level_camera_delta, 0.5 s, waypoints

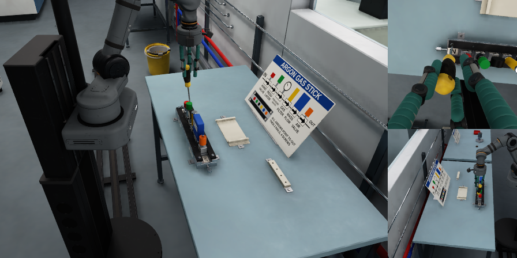R -18 627 1272, 0 100 1, 89 1 -46, 37. Base. Camera 846, 0 59 81, 100 0 0

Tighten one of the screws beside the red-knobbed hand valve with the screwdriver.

R501497498499377498491 B500500500
